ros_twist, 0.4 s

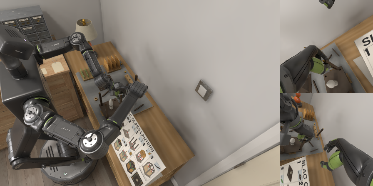R 524 -261 342, 0 1 -100, 65 76 0, 41, tips 15 19 124, 24 75 126, 6 75 125, -10 41 65, -22 39 59. L 488 -133 201, 2 -8 -100, -100 -2 -2, 1, tips 15 -35 124, 16 -57 126, 7 -43 65, -9 -40 58, -21 -38 54. Base. Camera 192 -756 1130, 36 51 -78, 86 -50 8

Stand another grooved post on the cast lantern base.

right_twist: {linear: {x: 0.000, y: 0.000, z: 0.000}, angular: {x: 0.00, y: 0.00, z: 0.00}}
right_gripper: {position: 0.041}
right_thumb: {thumb_x: 0.000, thumb_y: 0.000, thumb_z: 0.000}
right_index: {index_x: 0.000, index_y: 0.000, index_z: 0.000}
right_middle: {middle_x: 0.000, middle_y: 0.000, middle_z: 0.000}
right_ring: {ring_x: 0.000, ring_y: 0.000, ring_z: 0.000}
right_little: {little_x: 0.000, little_y: 0.000, little_z: 0.000}
left_twist: {linear: {x: -0.002, y: -0.001, z: -0.004}, angular: {x: 0.00, y: 0.00, z: 0.00}}
left_gripper: {position: 0.000}
left_thumb: {thumb_x: 0.000, thumb_y: 0.000, thumb_z: 0.000}
left_index: {index_x: 0.000, index_y: 0.000, index_z: 0.000}
left_middle: {middle_x: 0.000, middle_y: 0.000, middle_z: 0.000}
left_ring: {ring_x: 0.000, ring_y: 0.000, ring_z: 0.000}
left_little: {little_x: 0.000, little_y: 0.000, little_z: 0.000}
cmd_vel: {linear: {x: 0.000, y: 0.000}, angular: {z: 0.000}}
